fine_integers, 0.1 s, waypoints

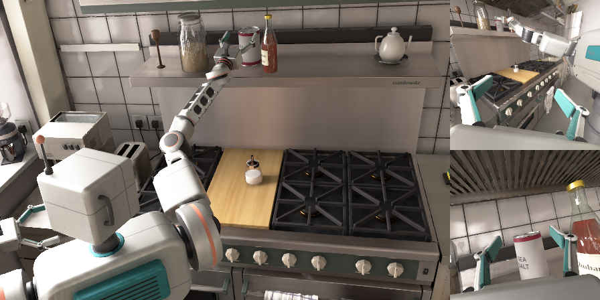R 686 -802 683, 58 -74 35, -79 -62 0, 116. L 417 122 286, 1 -100 -7, -96 1 -27, 144. Camera -968 56 1252, 78 -34 -52, -45 -89 -9
68644,-80196,68253,13225,-6501,19033,11603,41750,12246,28639,11232,-14582,13743,14400

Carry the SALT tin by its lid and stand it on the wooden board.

71455,-83755,67590,13300,-6521,19016,11604,41786,12209,28587,11236,-14585,13739,14400
